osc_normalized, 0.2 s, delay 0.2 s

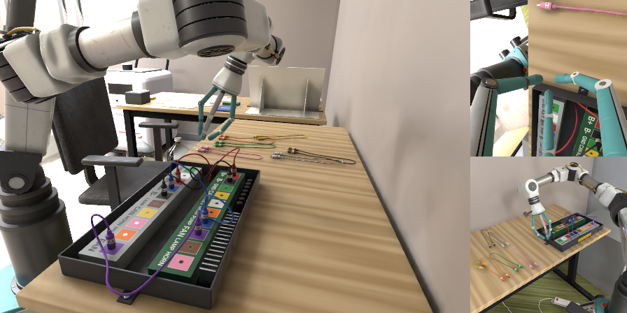R 483 -137 106, -35 19 -92, 35 -88 -32, 22, tips 0 -17 200, 15 9 200, -15 9 199. Base. Camera 187 -887 346, 44 82 -36, 89 -46 2

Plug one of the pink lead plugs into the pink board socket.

[0.122, 0.129, -0.098, 0.224, 0.018, 0.103, 0.75, 0.000, 0.000, 0.000, 0.000, 0.000, 0.000, 0.000, 0.000, 0.000, 0.000, 0.000, 0.000]
